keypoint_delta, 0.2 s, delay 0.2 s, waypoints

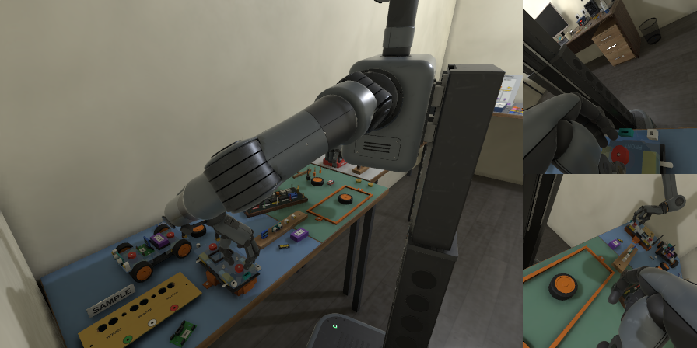R 315 510 1168, 0 100 -1, -59 -1 -80, 31, tips 17 14 109, 27 79 110, 6 44 75, -13 40 67. L -80 546 607, 0 100 1, -99 -1 17, 28, tips 16 -24 123, 26 -69 125, 6 -69 125, -13 -40 67. Base. Camera 632, -1 42 91, 100 4 0

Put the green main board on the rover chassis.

R500500500500501501501501500t500500500i500500500m500500500r500500500 L498514498495500500505500500t500500500i500500500m500500500r500499499 B500500500
